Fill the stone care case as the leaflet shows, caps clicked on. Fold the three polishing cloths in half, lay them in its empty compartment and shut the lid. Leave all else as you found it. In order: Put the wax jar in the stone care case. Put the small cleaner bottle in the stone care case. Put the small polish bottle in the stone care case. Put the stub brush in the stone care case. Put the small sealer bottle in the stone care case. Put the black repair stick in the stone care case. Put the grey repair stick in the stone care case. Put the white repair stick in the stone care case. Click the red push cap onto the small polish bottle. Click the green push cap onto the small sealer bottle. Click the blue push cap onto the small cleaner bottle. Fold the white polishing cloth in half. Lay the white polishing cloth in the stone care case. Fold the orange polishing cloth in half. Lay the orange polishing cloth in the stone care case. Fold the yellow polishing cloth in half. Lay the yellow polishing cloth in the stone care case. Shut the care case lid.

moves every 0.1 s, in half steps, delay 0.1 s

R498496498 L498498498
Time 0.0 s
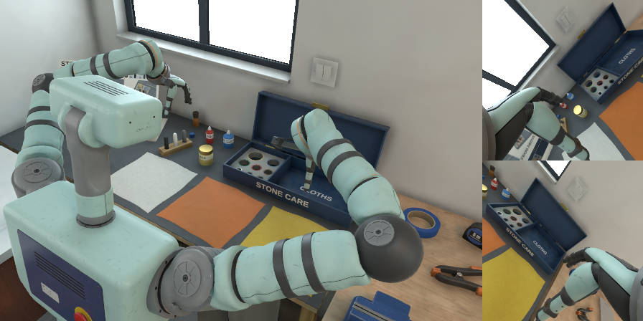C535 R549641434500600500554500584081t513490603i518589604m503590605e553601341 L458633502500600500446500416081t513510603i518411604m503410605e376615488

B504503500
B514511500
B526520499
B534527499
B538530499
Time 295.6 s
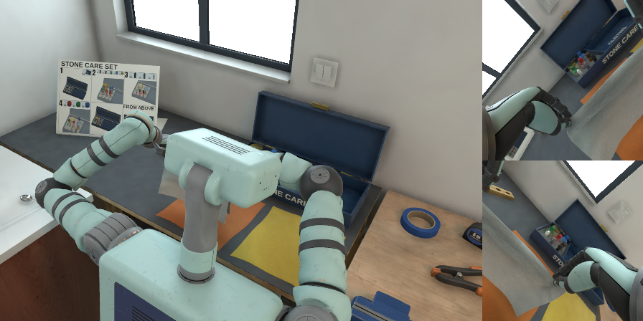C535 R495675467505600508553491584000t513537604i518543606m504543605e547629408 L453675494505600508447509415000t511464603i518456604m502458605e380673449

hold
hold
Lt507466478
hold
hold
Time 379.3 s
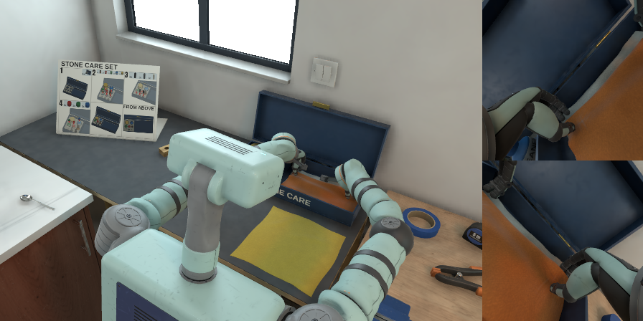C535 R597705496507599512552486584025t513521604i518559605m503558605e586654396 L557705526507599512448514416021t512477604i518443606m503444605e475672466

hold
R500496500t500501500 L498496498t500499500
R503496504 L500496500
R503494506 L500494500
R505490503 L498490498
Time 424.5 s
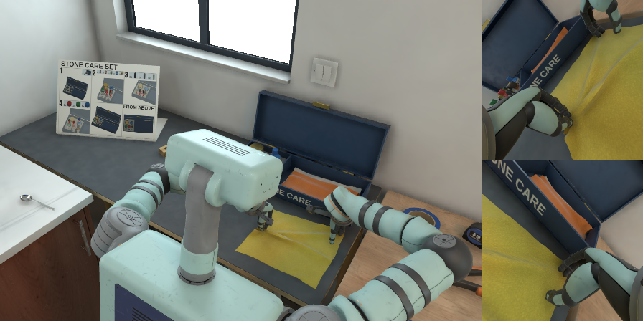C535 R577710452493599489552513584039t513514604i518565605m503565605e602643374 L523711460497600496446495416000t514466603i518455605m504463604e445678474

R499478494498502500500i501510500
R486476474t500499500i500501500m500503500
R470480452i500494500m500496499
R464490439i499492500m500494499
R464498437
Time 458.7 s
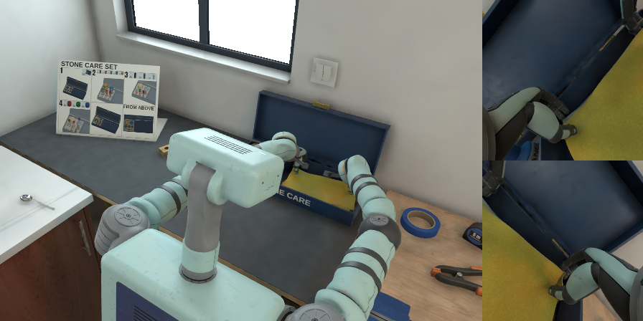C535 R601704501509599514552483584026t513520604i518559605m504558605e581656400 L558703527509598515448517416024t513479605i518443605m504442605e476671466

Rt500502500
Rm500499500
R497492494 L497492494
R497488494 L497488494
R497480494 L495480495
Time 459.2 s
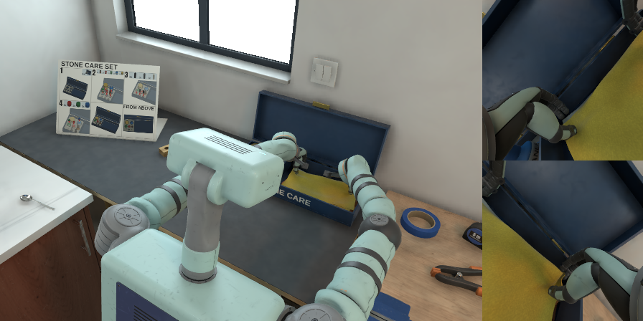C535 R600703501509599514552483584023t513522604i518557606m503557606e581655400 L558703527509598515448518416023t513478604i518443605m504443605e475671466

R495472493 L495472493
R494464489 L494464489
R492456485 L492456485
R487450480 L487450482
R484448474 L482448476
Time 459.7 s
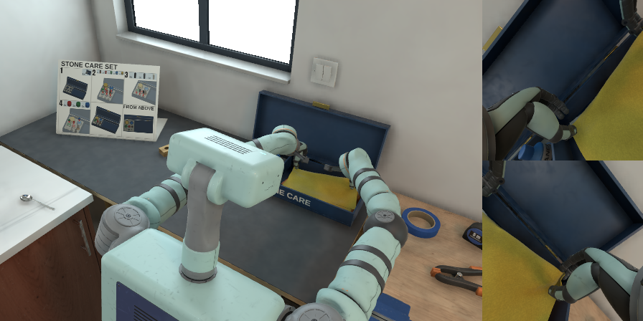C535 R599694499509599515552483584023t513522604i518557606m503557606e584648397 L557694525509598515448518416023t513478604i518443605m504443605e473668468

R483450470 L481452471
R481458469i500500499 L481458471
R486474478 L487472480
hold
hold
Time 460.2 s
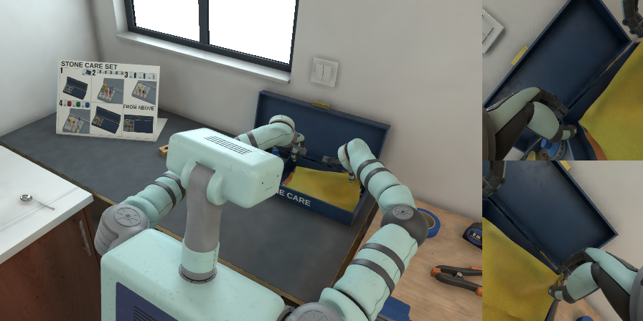C535 R595684493509598515552482584022t513522604i518556605m503557605e588641392 L553684519510598515448518416023t513478604i518443605m504443605e469667470

R500498498
hold
hold
hold
hold
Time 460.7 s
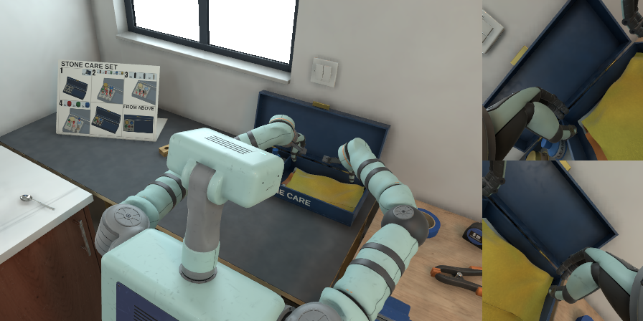C535 R596684493509599514552483584022t513522604i518557605m503557605e588641392 L553684519509598515448518416023t513478604i518443605m504443605e469667470

hold
hold
hold
hold
R499496494 L499496494 B501501500
R501496492 L501496492 B501502500
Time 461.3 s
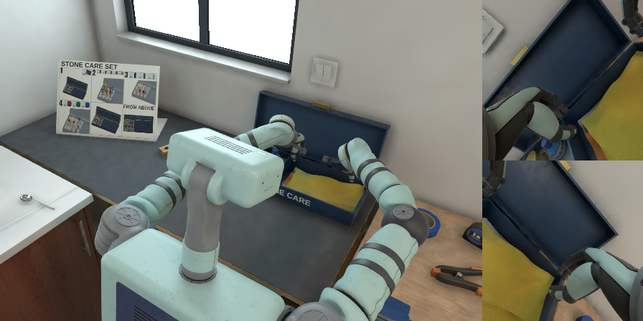C535 R596684493509599515552483584022t513522604i518557605m503557605e588641392 L553684519509598515448518416023t513478604i518443605m504443605e469667470

R502498490 L502498490 B502504500
R504498485 L504498485 B504506500
R503496483 L503498483 B505507500
R505498481 L505498481e506496499 B505509500
R508496476 L507496477 B506510500
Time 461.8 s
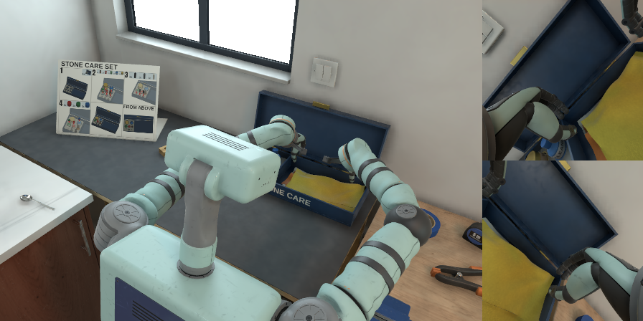C535 R596685492509598515552483584022t513522604i518557605m503557605e590641392 L553685519509598515448518416023t513478604i518443605m504443605e467667473

R508494472 L506494473 B507511500
R510496472 L510496472 B508512500
R512498472 L512498472 B508513500
R512498472 L512498472 B508513500
R510498470 L510496470 B508513500
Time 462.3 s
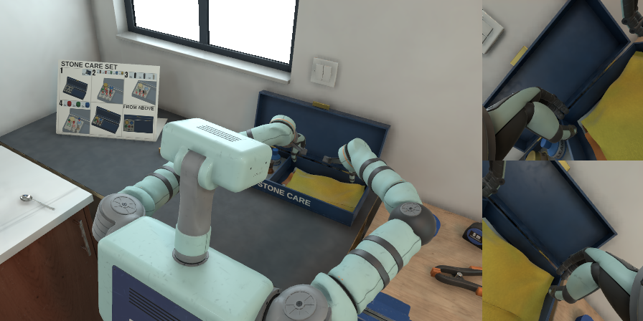C535 R596684493509598515552483584022t513522604i518557605m503557605e592639392 L553685519509598515448518416023t513478604i518443605m504443605e466668479

R509496468 L509494468 B508513500
R512496470 L510496470 B508513500
R510496472 L510496472 B508512500
R508498474 L508498474 B508511500
R508498476 L508498474 B507510500
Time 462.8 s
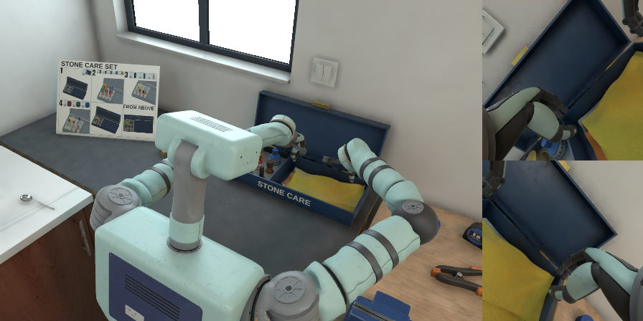C535 R595684492509598515552482584022t513522604i518557605m503557605e592638392 L553684519509598515448518416023t513478604i518443605m504443605e465668486

R509496478 L507496479 B506509500
R505496481 L505494481 B505508500
R504496485 L503496483 B504507500
R502496488 L502498488 B503505500
R501496492 L501498492 B502503500
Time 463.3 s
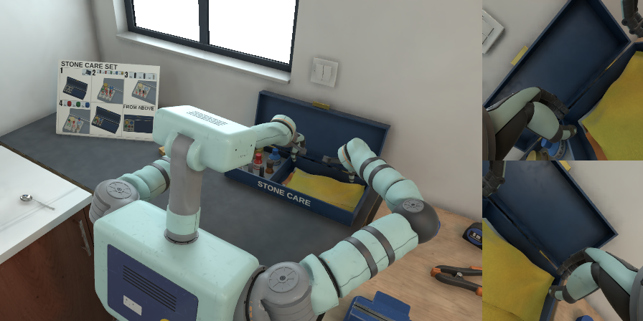C535 R595684493509598515552483584022t513522604i518557605m503557605e592638393 L553684519509598515448518416023t513478604i518443605m504443605e465669489

hold
hold
hold
hold
hold
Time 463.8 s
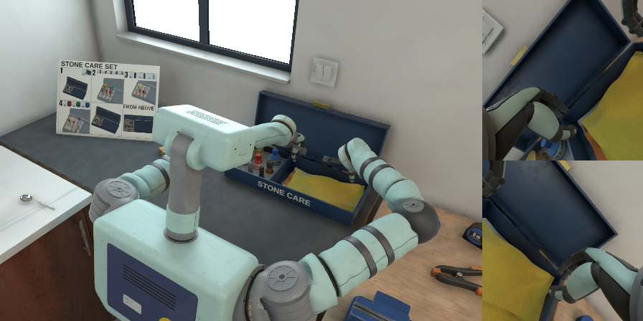C535 R596684493509599515552483584022t513522604i518557605m503557605e592638393 L553684519509598515448518416023t513478604i518443605m504443605e465669489

R504492499506498501500t500501500m500499500 L485494510501502496500t500499500i500501500
R512488498510496500500t500506499i500498500m500497499 L473488520504504489500t500498500i500502500m500501500
R518484497516494501500t500501500i500501501m500499500 L459482533506506485500t500495499
R524480498523494503500t500508498i500496499m500497499 L446482545507506481500t500498500m500502500
R524478498525492502500t500500501i500499500m500499500 L443480549507506479500t500496499i500502499
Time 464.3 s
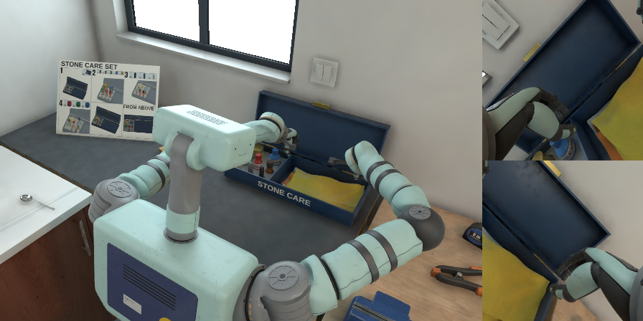C535 R600682493507596527549473583018t513525604i518556605m503555605e595640387 L545682527521596519448527419018t513475604i518445605m504444605e453672494

R526478498525492502500t500503499i500497499 L445480549507508479500t501491498i500506499m500503499
R528480498525492502500t501509497i500493498m500496499 L445482549507508479500t500499500i500501500m500501500
R528480498523492505500t500500501i500498500m500498500 L445482549507506479500t500493498i500504499m500503499
R528480498523492505500t500503500i500499500 L445480549508508476500t499504502i500499501m500501501
R528480498525494502500t499495502i500503502m500500501 L445480549508508476500t500498500i500501500m500501500
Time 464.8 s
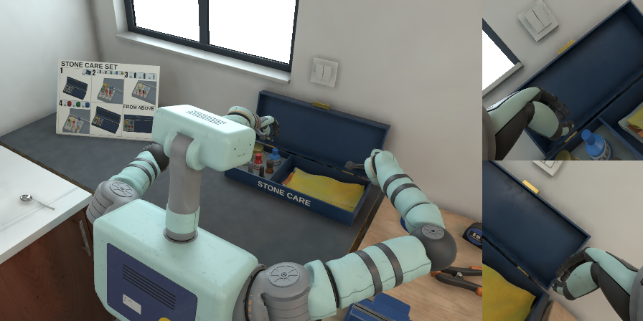C535 R608676494501588548543456579009t513530604i518551604m503552605e599645380 L531677541542588523449544426009t513469603i518449604m504448605e433677497

R526480498525492502500t500501500i500501501m500499500 L445480549507506479500t501491497i500506498m500503499
R528480498525492502500t500507498i500496499m500497499 L445480549507506479500t500501500i500500501m500501500e445504498
R528480500525492502500t500499500i500499500m501500500 L445482549509508478500t500498500i500501500m500502500
R526482500525492504500t500504499i500496499m500498500 L447482549509508478500t499505503i500497502m500500501
R526482500525492504500t500497502i500501501m500499501 L447482549507508479500t500500501i500501500
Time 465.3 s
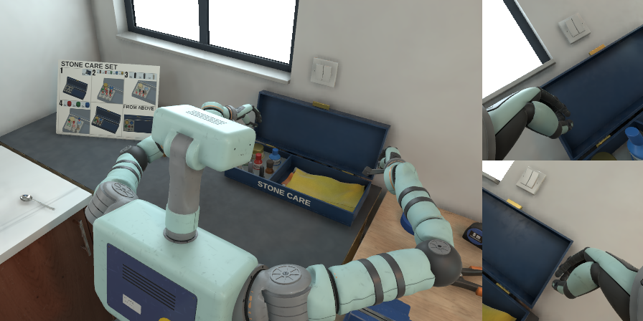C535 R616671494495574567539440570007t513531603i518550605m504551605e600650375 L517671555560576526455559433006t513468604i518450605m504449605e418678497

R527482502525492502500t500501500i500499500m500499500 L447482547507508479500t501492497i500506498m500503499
R526484510523494503500t501510496i500493497m500496498 L455482548508508476500t500499500i500501500m500501500
R523486521518496501500t500501500i500499500m500499500 L467484550507506479500t500502500i500500501m500502500
R521486533510498500500t500507498i500496499m500497499 L490486550506502487500t499505502
R521488543t501511496i499493498m500496499 L514488548503500493500
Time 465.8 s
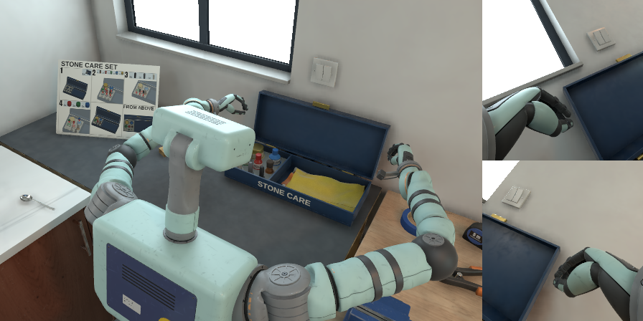C535 R623667500489561578537429561000t513535603i518547604m504548605e598647382 L508667569574562526462570440005t513468604i518451606m504451605e414676497

R517490546t499495502i500502501m500501501 L529490544
R512492541i500503501 L534492535
R509492529 L528492522
R504494516 L520492509
R499494506 L510494500
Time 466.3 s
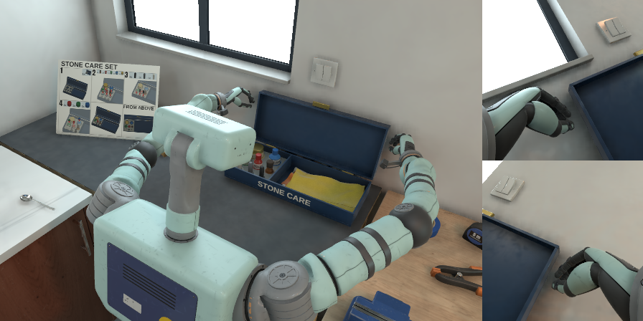C535 R627666510489562578537430561005t512531605i518549605m504548605e592644397 L515666579575561526463571440006t513470605i518451606m504452605e429674498

hold
hold
hold
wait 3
R495498495
hold
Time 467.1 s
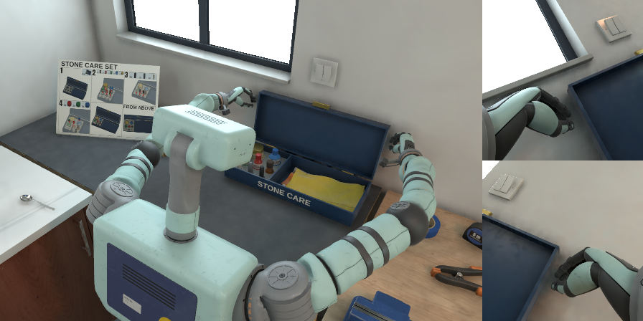C535 R627666511490562578537429560006t512531605i518549605m504548605e592644397 L515666579575561526463571440006t513470605i518451606m504452605e430674498

hold
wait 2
R493496497 L501496494
hold
R493498497 L501496494
R494498499 L501496494
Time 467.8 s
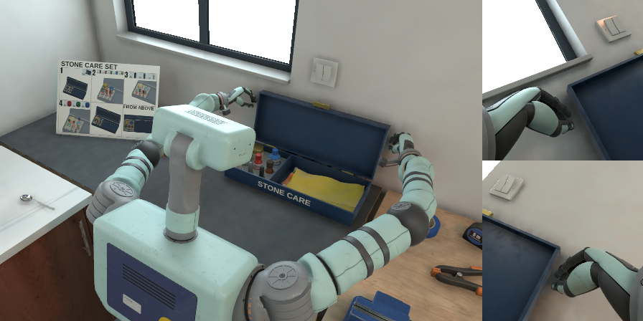C535 R627666511490561578537429560006t512531605i518549605m504548605e592644397 L516666579575561526463571440006t513470605i518451606m504452605e430674498

R494498499 L501496494
L501496494
R493498497 L501496494
L501496494
R493496497 L501496492
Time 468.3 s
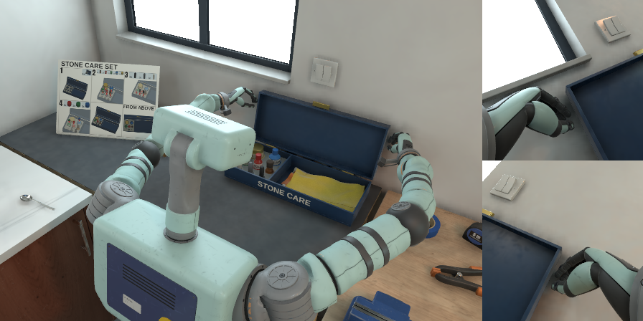C535 R626666511490562578537429560006t512531605i518549605m504548605e592644397 L517666578575561526463571440006t513470605i518451606m504452605e430674498

R494496499 L501496492
R494496499 L501496494
R493498497 L501496494
R493498497 L501496494
R493496497 L501496494
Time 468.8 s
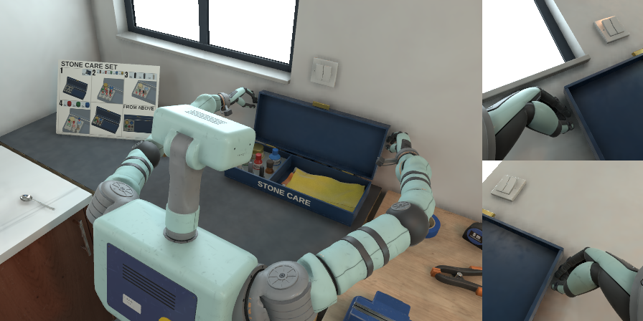C535 R625666512490562578537430560006t512531605i518549605m504548605e592645397 L517666578575561526463571440006t513470605i518451606m504452605e430674498

R494496499 L501496494
hold
R495498497
Ri500500501
hold
hold
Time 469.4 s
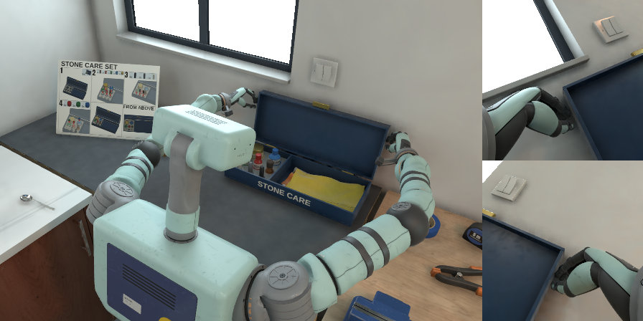C535 R625666512490561578537429560005t512531605i518549605m504548605e592645397 L518666577575561526463571440006t513470605i518451606m504452605e430674498

R493498497 L499496496
R492498499 L501496494
hold
R492498499i501500500
L497496496
R490498500 L499496496
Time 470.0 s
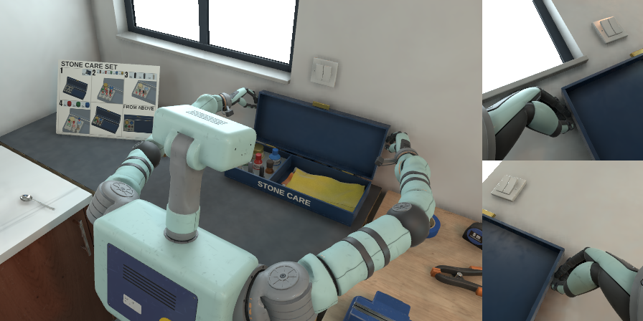C535 R625666512490561578537429560005t512531605i518548606m504548605e592645397 L519666577575561526463571440006t513470605i518451606m504452605e430674498

hold
R488498502 L499498494
hold
R490498500 L497498496i500500499
Ri501501500
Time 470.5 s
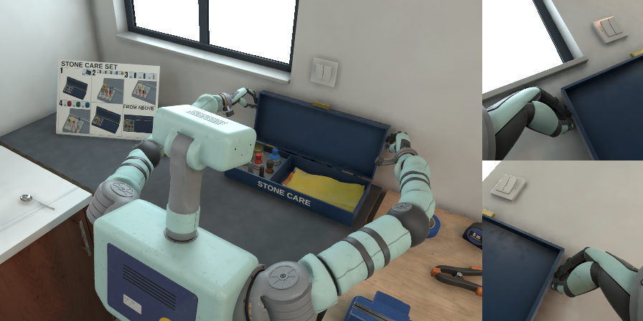C535 R625666512490561578538429560005t512531605i518548606m504548605e592645397 L519666577575561526463571440006t513470605i517451606m504452605e430674498

hold
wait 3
R488498500 L497496496i501500501
hold
R488496502 L497496494
hold
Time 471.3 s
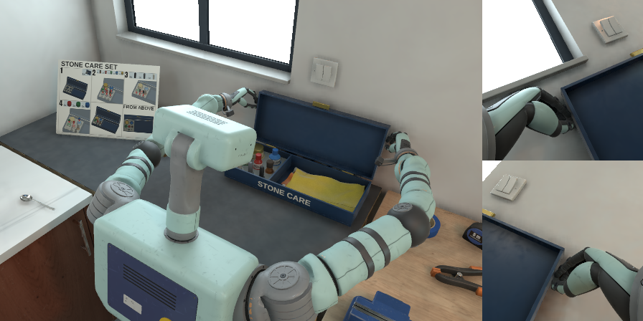C535 R625666512490561578538429560006t512531605i518549605m504548605e592645397 L519666577575561526463571440006t513470605i518452605m504452605e430674498

R488498500i500501500
hold
hold
L497496494i500499500
R488496498
R487496496 L497496492
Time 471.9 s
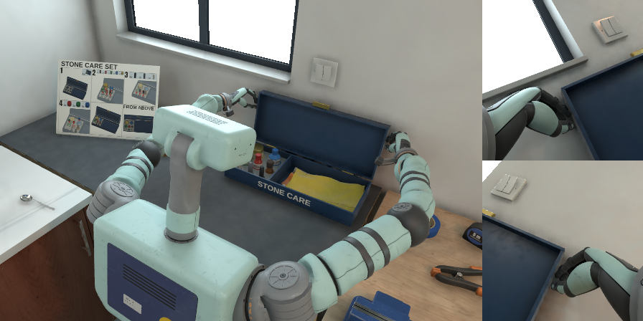C535 R625666512490561578537429560006t512531605i517549605m504548605e592645397 L519666577575561526463571440006t513470605i518451605m504452605e430674498

R487496494 L494494489
R485494494500498500500i501500501 L492494487498500500500
R485494492 L492494485
R482492491498498500500 L492494485
R482492489 L492490487498502502500
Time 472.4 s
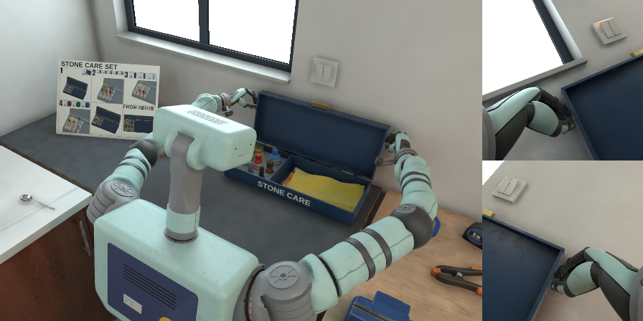C535 R624665510490562578537430561006t512531605i517548606m504548605e593644394 L518665575574562526463570439006t513470605i518451606m504452605e427674498

R479496483498500502500i502501500 L492490485
R477496483498500502500 L489494479498500500500
R479496485498498502500 L488494478498500500500
R477492483496498501500 L486496478496500501500
R475494484496498501500 L486498478
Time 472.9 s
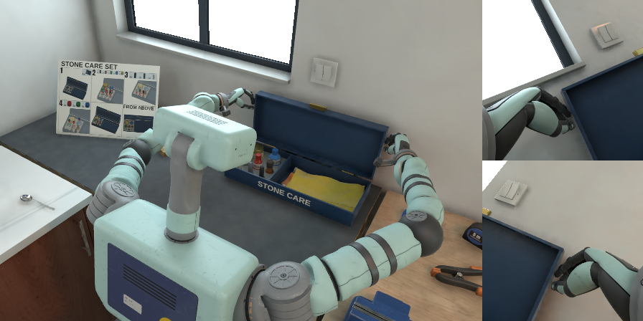C535 R621664506489563577539432562006t512531605i518549606m504548605e596643388 L515664571574563524462568438006t513470605i518451605m504452605e421673498

R475498482498498502500i500499500 L489496479496502503500
R475500480498498502500 L488494478496502503500
R475500480496498503500 L486496474496500503500
R474502478496498503500 L484498474
R474500478496498501500 L484498472496500503500i501500500
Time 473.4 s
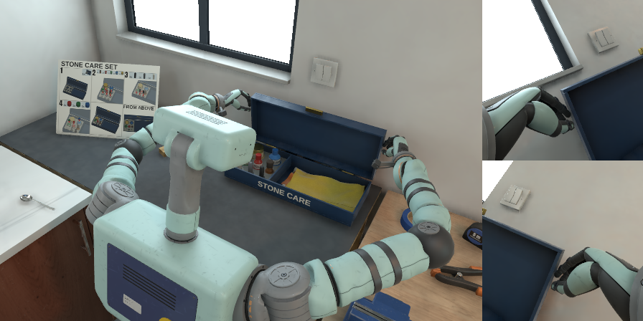C535 R618664501488565575540434564006t512531605i518549606m504548605e599645380 L512664566572565522461566435006t513470605i518451605m504452605e414673497

R474500478494498501500 L484498472
R474504478494498503500 L486498476496502503500
R474510476497498505500i501500500 L486502474494502503500
R474506476494498503500 L483504470494500503500
R474508478494498503500 L483506470494500503500
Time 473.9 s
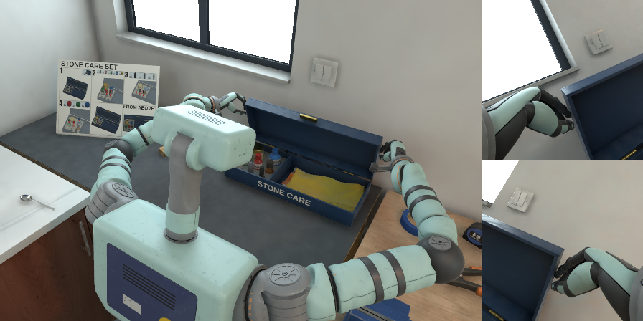C535 R614665494486568572542438566005t512531605i518548605m504548605e600647373 L508665559570568520459562433005t513470605i518452605m504452605e407673496

R474508478494498503500i500501500 L486506476494502503500
R474510476494498503500i500502500 L486508476494502503500i500498501
R476514477495498505500i500502500 L484510472494500503500i500496501
R476516477495498505500 L484514472492500503500
R476512475492500503500i501503501 L486514476492502503500i500496501
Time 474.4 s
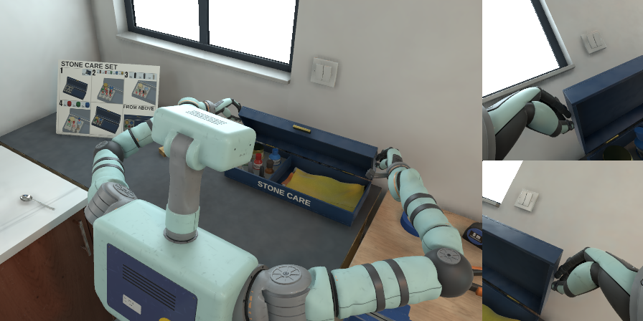C535 R609668487484571569543443570005t512530605i517547604m504548605e601648367 L503668552568571517457557430005t513470605i518453605m504452605e401673494

R476514475492500503500 L488514478494502503500
R479514479494498503500 L486516476494500503500
R479516479494498503500 L486518476494500503500
R479518481494498503500 L486518476494500503500i501497501
R481522483497498505500 L486518478494500503500
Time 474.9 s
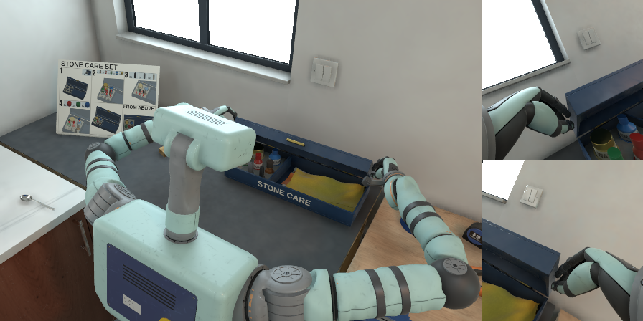C535 R605673481482574564545448573006t512530605i518549605m504548605e602648361 L500673546566574512456552427006t513470605i517451605m504452605e395673491

R481522483497498505500 L489520481494502503500
R481520485494498503500i501502501 L491520481494502503500
R484520486494498503500 L489520481494500503500
R484520488494498503500 L491518481496500503500
R481520485494500503500 L494520485496502503500
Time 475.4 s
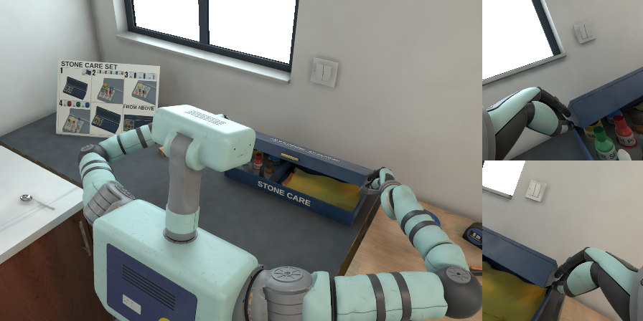C535 R603680476479576561546453575005t512530605i518548605m504548605e602649358 L497679541564576509454547424006t513470605i518450606m504452605e391674489

R483522484496500503500 L494520487494502503500
R486520490496498503500i501501501 L492520485494500503500i501498501
R487520492494498503500 L492518485496500503500
R487518492494498503500 L495518491496502503500
R487520494496498503500 L497518492494502503500i501499500
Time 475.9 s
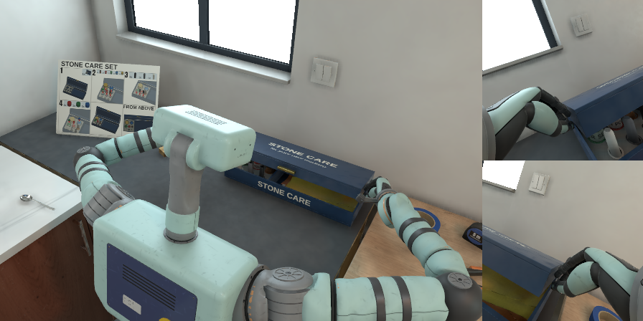C535 R601686473477579557548458577006t512531605i518549606m504548605e602651356 L495686538562578506453543423006t513470605i518450606m504452605e389674488

R489518496496498503500 L494518489494500503500i501499500
R489518496496498503500 L495514491496500503500
R487516492496500503500 L496516490496500501500
R489516492496500503500 L497516492496500501500
R491512497496498503500i501500500 L497512496496502503500
